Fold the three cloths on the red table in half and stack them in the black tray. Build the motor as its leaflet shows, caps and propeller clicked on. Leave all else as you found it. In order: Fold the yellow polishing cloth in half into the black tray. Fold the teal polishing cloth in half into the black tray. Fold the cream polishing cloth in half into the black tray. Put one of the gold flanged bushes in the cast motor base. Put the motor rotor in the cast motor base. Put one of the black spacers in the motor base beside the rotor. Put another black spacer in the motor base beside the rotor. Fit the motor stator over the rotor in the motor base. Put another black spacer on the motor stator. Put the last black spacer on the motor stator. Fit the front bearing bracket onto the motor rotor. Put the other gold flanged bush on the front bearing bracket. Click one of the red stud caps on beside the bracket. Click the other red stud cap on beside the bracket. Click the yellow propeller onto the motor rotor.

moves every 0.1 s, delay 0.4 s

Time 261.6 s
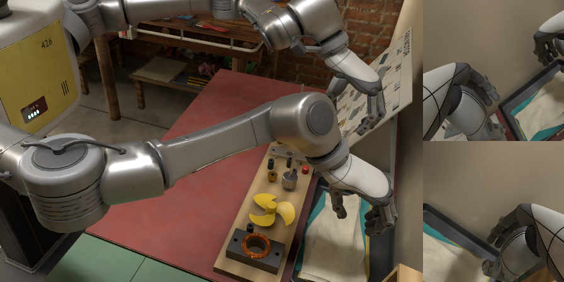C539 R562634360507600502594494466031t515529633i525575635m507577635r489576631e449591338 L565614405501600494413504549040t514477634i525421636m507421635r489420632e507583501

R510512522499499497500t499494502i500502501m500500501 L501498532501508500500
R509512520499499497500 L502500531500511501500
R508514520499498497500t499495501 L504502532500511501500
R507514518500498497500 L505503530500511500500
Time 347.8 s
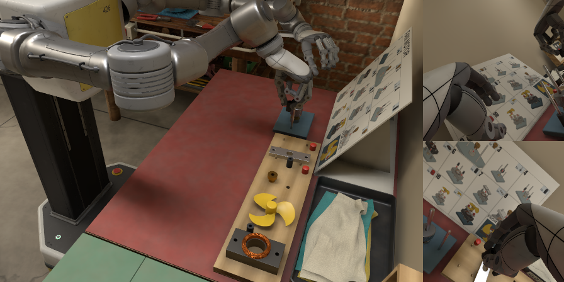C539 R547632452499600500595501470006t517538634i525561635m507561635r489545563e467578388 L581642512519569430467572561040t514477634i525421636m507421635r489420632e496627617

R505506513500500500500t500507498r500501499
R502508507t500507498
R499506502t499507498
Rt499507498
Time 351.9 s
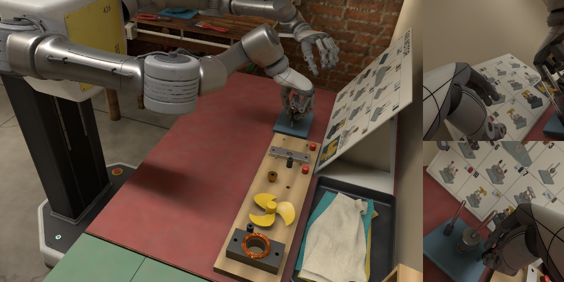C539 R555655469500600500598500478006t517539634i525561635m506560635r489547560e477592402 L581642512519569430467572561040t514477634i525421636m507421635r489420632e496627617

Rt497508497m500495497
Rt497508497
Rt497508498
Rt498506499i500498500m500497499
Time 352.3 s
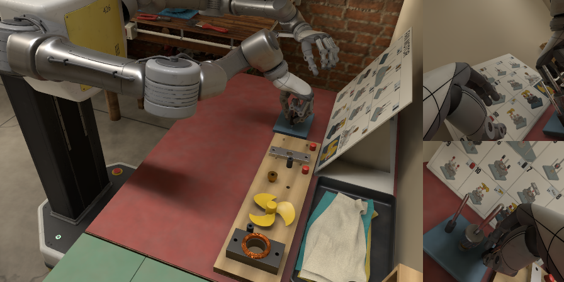C539 R555657469500600500598500478006t517539634i525561635m506560635r489547560e477594402 L581642512519569430467572561040t514477634i525421636m507421635r489420632e496627617

Rt499502500i500499500m500499500
Rt500500499i500501500m500501500
Rt500499500
Ri500501500m500501500
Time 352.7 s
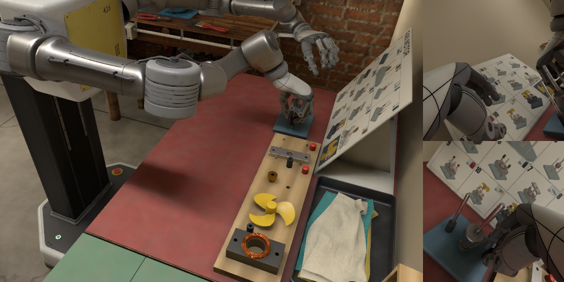C539 R555658469500600500598500478006t517539634i525561635m506560635r489547560e477594402 L581642512519569430467572561040t514477634i525421636m507421635r489420632e496627617

Rt500499500i500501500m500501500
Rt500497500i500503500m500503500
Rt499494500i500507500m500508500r500499503
Rt499495500m500507500r500497506
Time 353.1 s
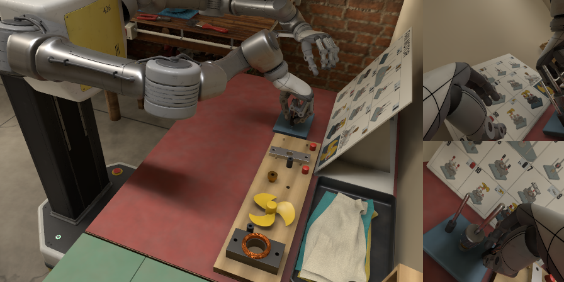C539 R555658469500600500598500478009t516537634i526562635m506562635r489547560e477594402 L581642512519569430467572561040t514477634i525421636m507421635r489420632e496627617

Rr500497507
Rr500498507
Rr500499505
hold
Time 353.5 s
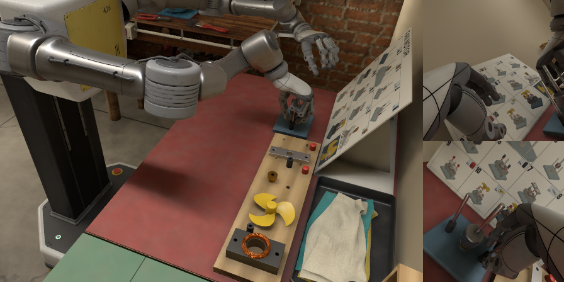C539 R555658469500600500598500478018t516533635i526567635m506567635r489546562e477594402 L581642512519569430467572561040t514477634i525421636m507421635r489420632e496627617

Rr500500502
hold
hold
R498496499
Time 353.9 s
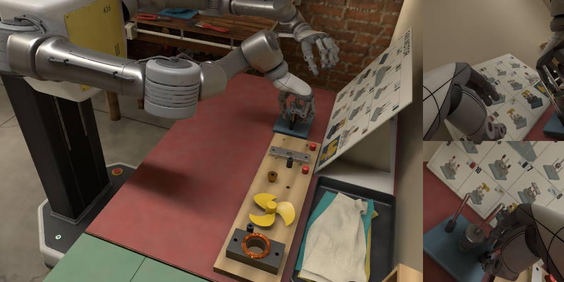C539 R555658469500600500598500478022t515531634i526569635m506570635r489543570e477594402 L581642512519569430467572561040t514477634i525421636m507421635r489420632e496627617

R498492499i500501500
R499487500
R499484500t500499500i500501500m501501500
R499479499
R498475499i500501500m500501500
R499469499t500499500m500501500e500481502
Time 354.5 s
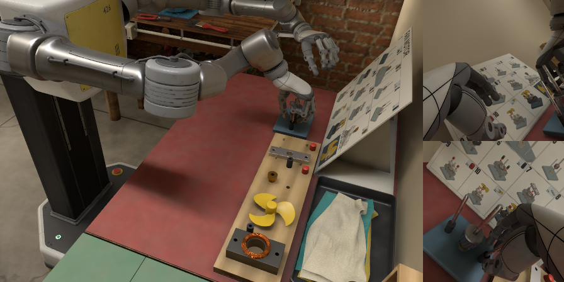C539 R555657468500600500598500478022t515531634i526569635m506570635r489543571e477594402 L581642512519569430467572561040t514477634i525421636m507421635r489420632e496627617

R498466498i500501500m500501500e498477500
R495467491500499500500t499496500i500504500m500504500
R491471481500497500500t500499500i500501500m500501500
R487481470500492500500t499496500i500504500m500504500
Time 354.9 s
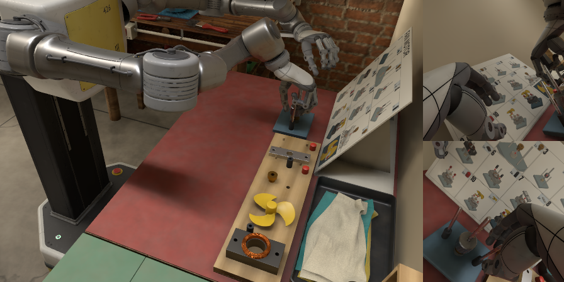C539 R555649468500600500598500478024t515530634i526570635m507571635r489543571e476589401 L581642512519569430467572561040t514477634i525421636m507421635r489420632e496627617

R484491463499488500500t500499500i500501500m500501500
R483498459499486500500t499496500i500504500m500504500
R483500459499485500500t500499500i500501500m500501500e471499462
R484501458499484500500t499496500i500504500m500504500
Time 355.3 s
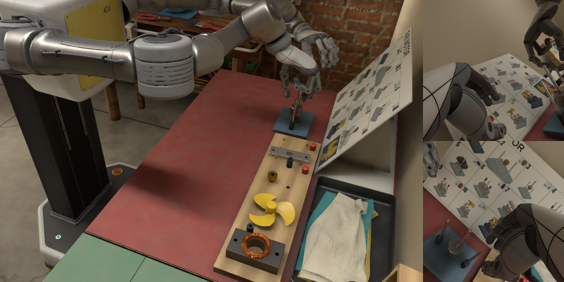C539 R554636465500600500598500480030t515528635i526573635m507574635r489543571e474581398 L581642512519569430467572561040t514477634i525421636m507421635r489420632e496627617

R484500457499484500500t500499500i500501500m500501500
R484501456499484500500t499496500i500504500m500504500
R484501456499484500500t500499500i500501500m500501500
R485501456499484500500t499496500i500504500m500503500
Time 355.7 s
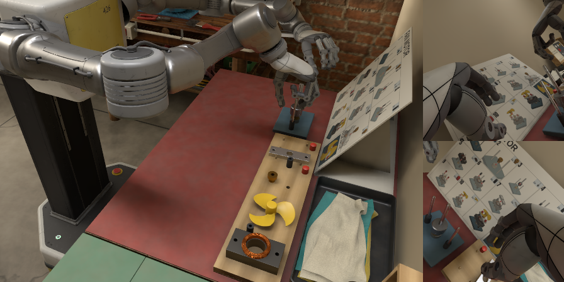C539 R547634449501600499600499499035t514525635i526576635m507576635r489543571e463580381 L581642512519569430467572561040t514477634i525421636m507421635r489420632e496627617

R485500457499484500500t500499500i500501500m499500500e469494479
R485501458498484500500t499496500i500504500m500504500
R485500459498484500500t500500499i499500500m500501500
R485502459499484500500t499497500i500503500m500504500
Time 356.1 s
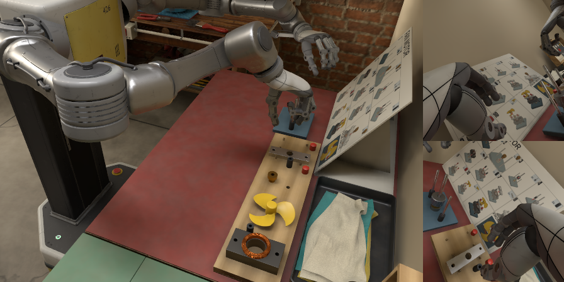C539 R541635431501600497598499522041t514522635i526579635m507580635r489543571e449580367 L581642512519569430467572561040t514477634i525421636m507421635r489420632e496628617

R486502459499483500500t500499500i500501500m500501500
R486503459499483500500t499496500i500504500m500504500
R487503460499483499500t500499500i500501500m500501500
R487505460499483499500t499496500i500504500m500504500
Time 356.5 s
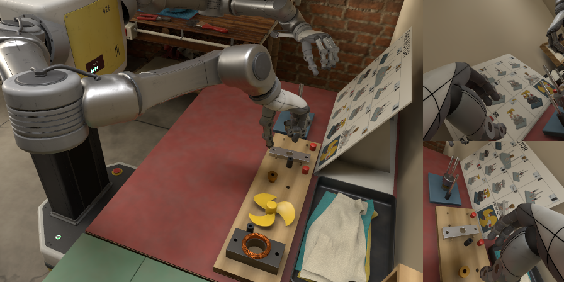C539 R536635414503600495590500544046t513520634i526582635m507582636r489543571e436578359 L581642512519569430467572561040t514477634i525421636m507421635r489420632e496628617

R487506460499483499500t500499500i500501500m500501500
R487507461499483500500t499496500i500504500m500504500e495509497
R486507461499483500500t500499500i500501500m500501500
R487507463499484499500t499496500i500504500m500504500
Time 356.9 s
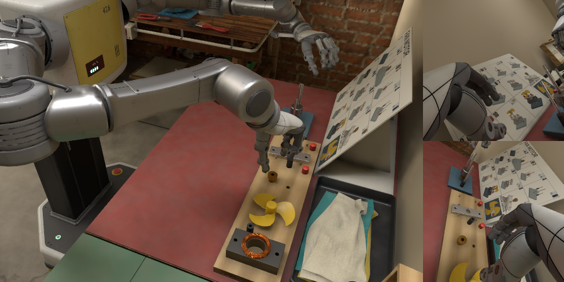C539 R531636397505600495577499564052t513517634i525585635m507585636r489543571e427580354 L581642512519569430467572561040t514477634i525421636m507421635r489420632e496628617

R487510464499485500500t499496500i500504500m500504500
R487512464498488500500m500503500
R487513466499491500500
R489514473499493500500
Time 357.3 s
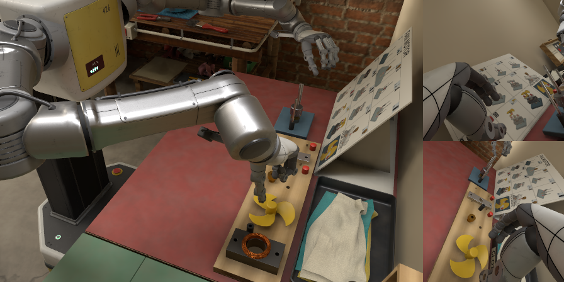C539 R527639383507600496562499579057t513515634i526587635m507588636r489543571e423584352 L581642512519569430467572561040t514477634i525421636m507421635r489420632e496628617

R493514482499494500500e506507502
R496515491499496500500
R499514497
R499512501
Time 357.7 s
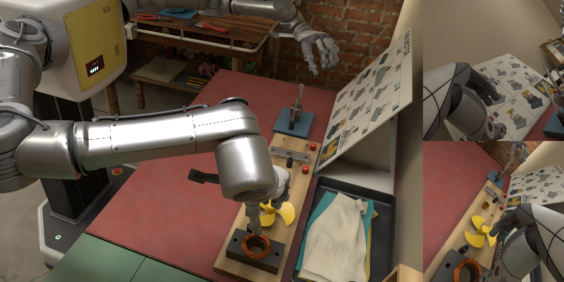C539 R521644366509600496544499590065t512511634i526591635m507591636r489543571e422589351 L581642512519569430467572561040t514477634i525421636m507421635r489420632e496628617

R499508501
hold
hold
R499499500
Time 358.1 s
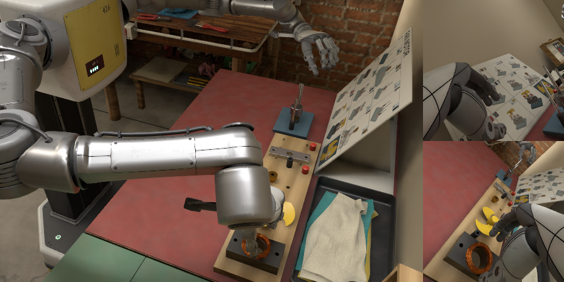C539 R519651361510599496538500592065t512510634i526592635m507591636r489543571e423592351 L581642512519569430467572561040t514477634i525421636m507421635r489420632e496627617

hold
R499500500
R499502500
R499505500
R499508500
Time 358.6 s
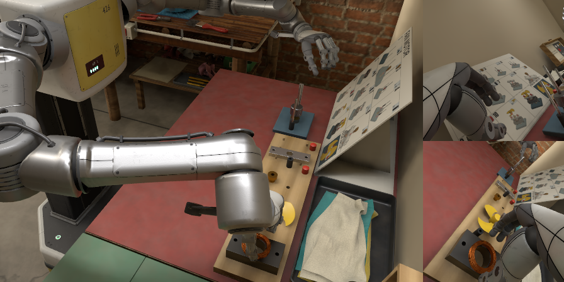C539 R519653361509599496538500592065t512510634i526592635m507591636r489543571e423593351 L581642512519569430467572561040t514477634i525421636m507421635r489420632e496627617

R499510500
R499511500
R499511500
R500509500
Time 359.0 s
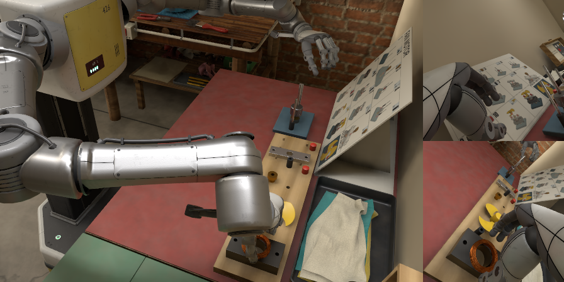C539 R519655361509599496538500592065t512510634i526592635m507591636r489543571e423594351 L581642512519569430467572561040t514477634i525421636m507421635r489420632e496627617

R500507501
hold
hold
hold
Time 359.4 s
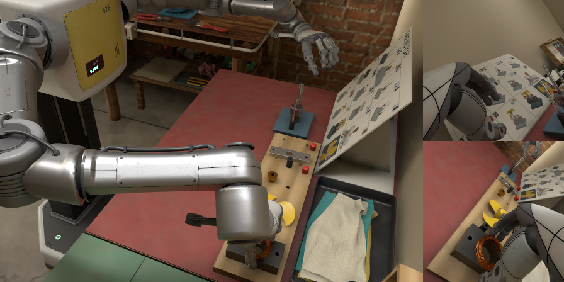C539 R519659361509599496538500592065t512510634i526592635m507591636r489543571e423596352 L581642512519569430467572561040t514477634i525421636m507421635r489420632e496627617

Rt500503500i500496500m500496500
Rt501504500i500495500m500495500
Ri500495500m500495500
Rt501504500i500495500m500495500
Rt501504500i500495500m500495500
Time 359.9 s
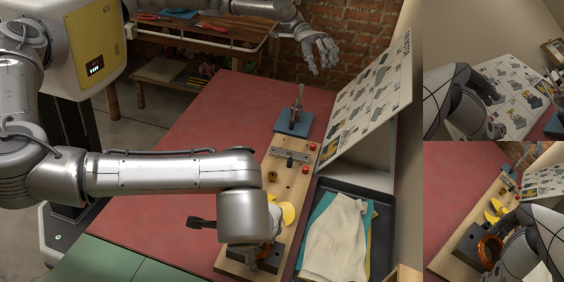C539 R520661361509599496538500592065t512510634i526592635m507591636r489543571e424597352 L581642512519569430467572561040t514477634i525421636m507421635r489420632e496627617

Rt500500499i500499500m500499500
Rt501518497i499492499m500492497r500500498
Rt503537491i498483497m500483495r500500497
Rt505549484i498476495m499476492r500500497
R499499500t505547484r500500497
Rt505549483i498474494m499474492r500500497
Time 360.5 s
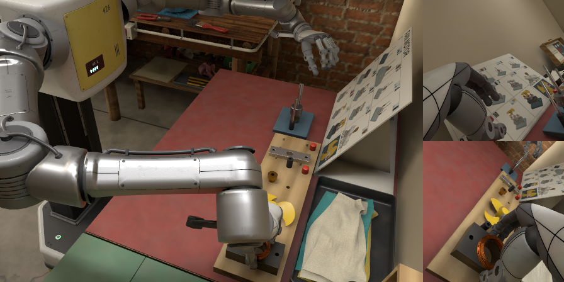C539 R520661361509599496538500592056t513514634i526585635m507586636r489543571e424597352 L581642512519569430467572561040t514477634i525421636m507421635r489420632e496627617

Rt505548483r500500497
Rt505548483r500500497
Rt505549483r500501497
Rt505549483r500501497
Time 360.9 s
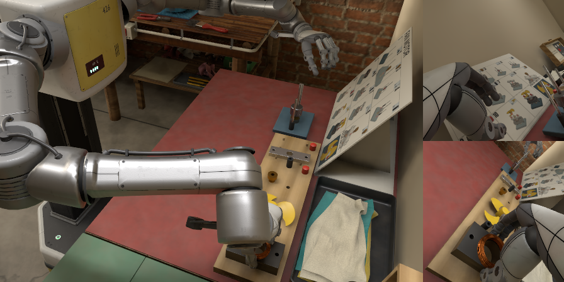C539 R520661361509599496538500592051t513517634i526584635m507585635r489543567e424597352 L581642512519569430467572561040t514477634i525421636m507421635r489420632e496627617

Rt505549483r500501497
R499498500t505549482r500501498
R499496500t505549482
R499494500t505549482r500502499
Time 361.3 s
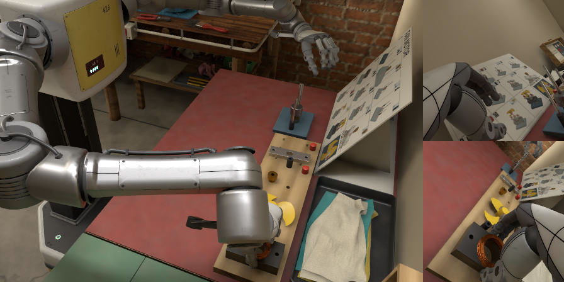C539 R520661361509599496538500592051t513517634i526584635m507584635r489544563e424597352 L581642512519569430467572561040t514477634i525421636m507421635r489420632e496627617

R499492501t505549483
R499489501t505549483
R499487501t505549482e503493501 Le502501498
R499486501t505549482
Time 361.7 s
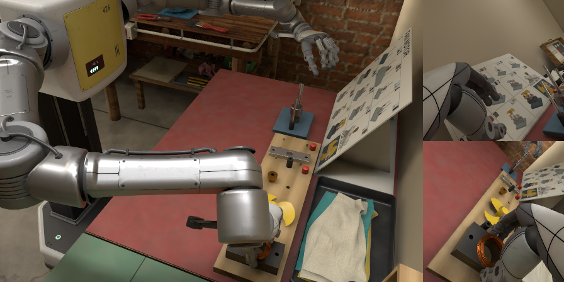C539 R520661360509599496538500592051t513517634i526584635m507584635r489545561e424597352 L581642512519569430467572561040t514477634i525421636m507421635r489420632e496628617

R499484501t505549482
R498484500t505549482
R499486500t505549482
R499489500t505549482
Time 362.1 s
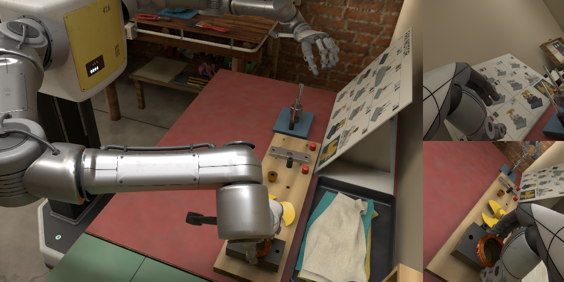C539 R520658361509599496538500592051t513517634i526584635m507584635r489547560e423596352 L581642512519569430467572561040t514477634i525421636m507421635r489420632e496627617

R499492501t505549482
Rt505549482
Rt505549482
Rt505549482
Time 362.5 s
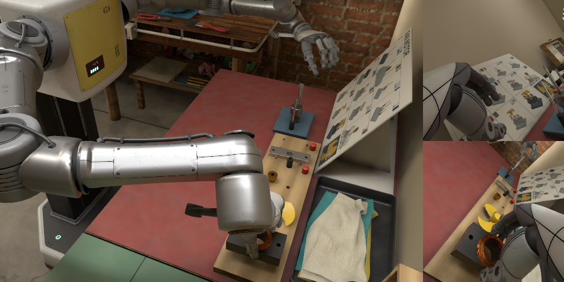C539 R520653361510599496538500592051t513517634i526584635m507584635r489547560e423593351 L581642512519569430467572561040t514477634i525421636m507421635r489420632e496627617

Rt505549482
Rt505549482
Rt505549482
Rt505549482
Rt505549482
Rt505549482
Rt505549482
Rt505549482
R499496501t505549482
R499494502t505549482
R499492502t505549482
R499488503500501500500t505549482
R499484504500502500500t505549482
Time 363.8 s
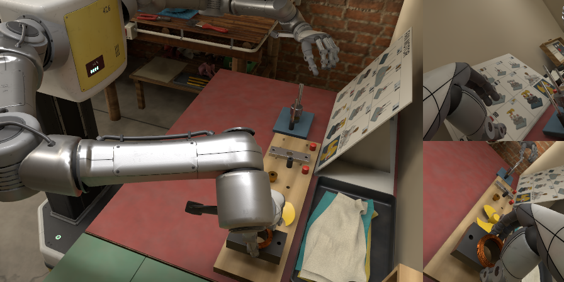C539 R520652361509599496538500592051t513517634i526584635m507584635r489547560e423593351 L581642512519569430467572561040t514477634i525421636m507421635r489420632e496627617

R500480506500503500500t505549482
R501479507500504500500t505549482
R501480510500506500500t505549482
R502483513500507500500t505549482e497488501
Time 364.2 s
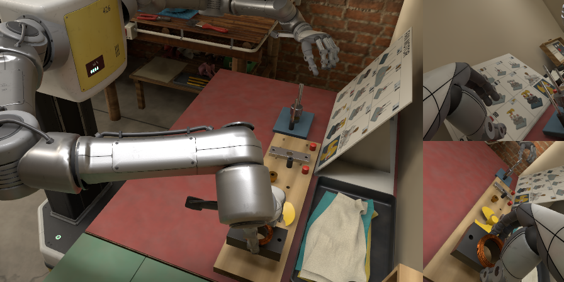C539 R520649361509599496539500592051t513517634i526584635m507584635r489547560e423592351 L581642512519569430467572561040t514477634i525421636m507421635r489420632e496627617

R503484517500509499500t505549482
R505484521500511499500t505549482
R507485527500513500500t505549482
R508486532501514500500t505549482
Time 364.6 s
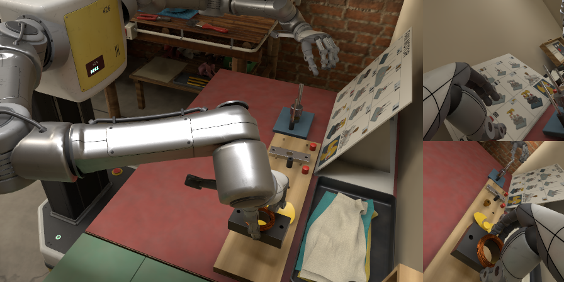C539 R520643365509600495546500589051t513517634i526584635m507584635r489547560e421588351 L581642512519569430467572561040t514477634i525421636m507421635r489420632e496627617

R510487535500515500500t505549482
R510488536500515499500t505549482
R511489537500515499500t505549482e510489505
R510490536500515499500t505549482e512488506
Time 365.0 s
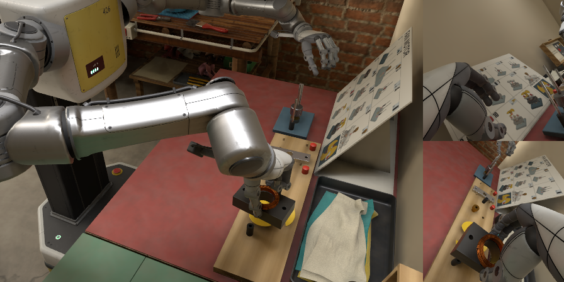C539 R523638374508599494560501580051t513517634i526584635m507584635r489547560e419583351 L581642512519569430467572561040t514477634i525421636m507421635r489420632e496627617

R510489535500514499500t505549482e515491507
R510490534501514500500t505549482e517494508
R510491534501515500500t505549482e520493510
R510491534500515500500t505549482
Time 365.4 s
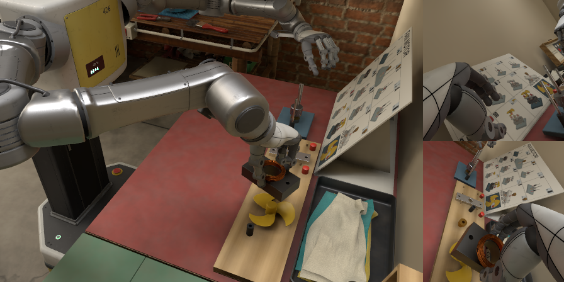C539 R528634388507599492576500565051t513517634i526584635m507584635r489547560e421579352 L581642512519569430467572561040t514477634i525421636m507421635r489420632e496627617

R510491535500515499500t505549482
R511491536500515499500t505549482
R511492536500515500500t505549482
R511492535501515500500t505549482
